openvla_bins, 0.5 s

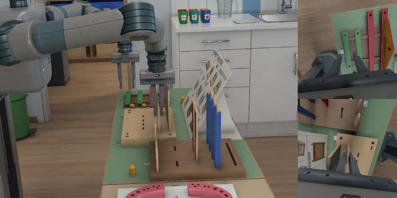R 36 50 1720, 4 95 32, -100 4 0, 12. L -103 -63 2155, 4 95 31, 100 -4 0, 46. Base. Camera 660, -4 -95 -31

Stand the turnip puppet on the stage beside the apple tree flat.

125 84 99 128 128 128 24 128 128 128 128 128 128 92 128 128 128
